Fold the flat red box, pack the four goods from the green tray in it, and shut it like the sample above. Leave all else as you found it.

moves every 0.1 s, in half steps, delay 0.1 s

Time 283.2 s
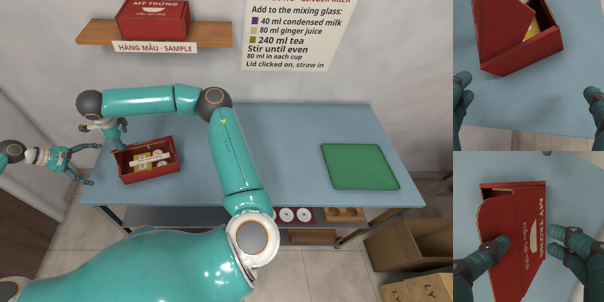C554 R411652368490594532471466589041t500471646i512528647m488529646e491599352 L373683361559574530499538408126t500572645i512429647m488429646e325630271

L508510521474488464500
Rt500498500 L510510522474490464500
L512510521474490464500
L514510521474488464500
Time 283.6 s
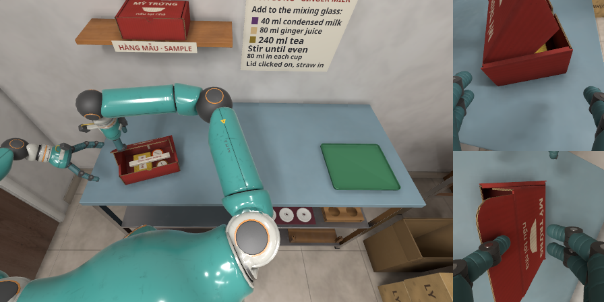C554 R411652368489594532471466589041t500471646i512528647m488529646e491599352 L375685366577560522515517403126t500572645i512429647m488429646e329638280

L516510522474488464500e534554532
L516512522474488464500e541564530
Rt500499500 L513512517477490467500e538554525
L508506509487494481500e521528513
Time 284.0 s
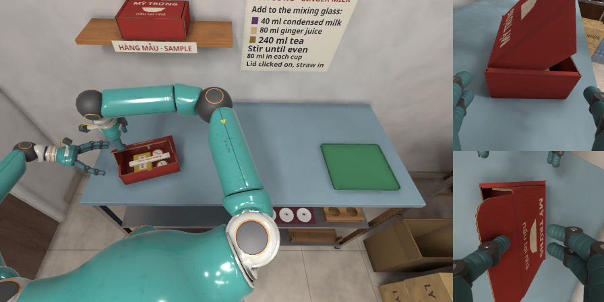C554 R411653368490594532471466589042t500470646i512528647m488529646e491599352 L378687371589540519525491404126t500572645i512429647m488429646e337650287

hold
hold
hold
L517506507
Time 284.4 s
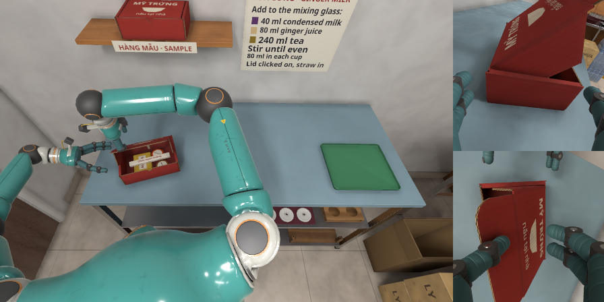C554 R411652368489594532471466589042t500470645i512528647m488529646e491599352 L379688372592534520527483405126t500572645i512429647m488429646e340653289

L534512513e516520509
L543510516e518522510
L544506514
Rt500499500 L542502514
